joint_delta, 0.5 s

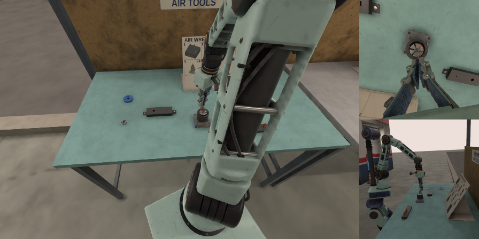R joints 44 14 14 117 -1 46 -38, 396 -208 127, 7 1 -100, -16 99 0, 2. Torso joints 343. Camera -11 102 624, 57 -27 -78, -43 -90 0

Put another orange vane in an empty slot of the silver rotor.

R486520493501482486524498
